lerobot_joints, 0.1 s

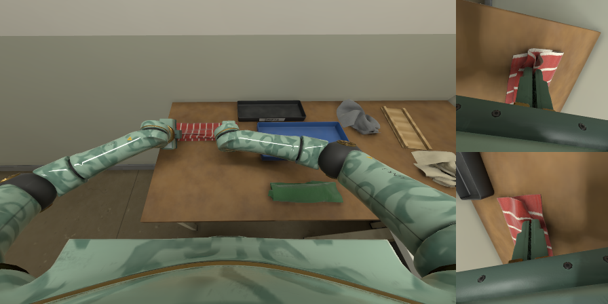R joints 61 11 -85 86 42 -93 18, 552 -4 23, 65 -2 -76, -76 -2 -65, 1. L joints 47 43 -64 102 40 -76 -7, 560 223 23, 64 0 -77, 77 -1 64, 2. Torso joints 324. Base. Head 0 58. Camera 141 0 545, 53 0 -85, 0 -100 0
{"right_j1.pos": 61.3, "right_j2.pos": 10.8, "right_j3.pos": -84.9, "right_j4.pos": 86.3, "right_j5.pos": 42.4, "right_j6.pos": -93.3, "right_j7.pos": 18.2, "right_grip.pos": 1, "left_j1.pos": 47.0, "left_j2.pos": 42.9, "left_j3.pos": -64.1, "left_j4.pos": 102.4, "left_j5.pos": 40.1, "left_j6.pos": -75.5, "left_j7.pos": -7.4, "left_grip.pos": 2, "t1.pos": 323.6, "forward.pos": 0.0, "left.pos": 0.0, "turn_left.pos": 0.0, "pan.pos": 0.1, "tilt.pos": 58.0}

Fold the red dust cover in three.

{"right_j1.pos": 60.9, "right_j2.pos": 10.6, "right_j3.pos": -84.9, "right_j4.pos": 86.5, "right_j5.pos": 41.7, "right_j6.pos": -94.0, "right_j7.pos": 19.2, "right_grip.pos": 1, "left_j1.pos": 46.3, "left_j2.pos": 43.1, "left_j3.pos": -64.0, "left_j4.pos": 103.1, "left_j5.pos": 39.0, "left_j6.pos": -75.8, "left_j7.pos": -6.3, "left_grip.pos": 4, "t1.pos": 323.6, "forward.pos": 0.0, "left.pos": 0.1, "turn_left.pos": 0.0, "pan.pos": 0.2, "tilt.pos": 58.0}
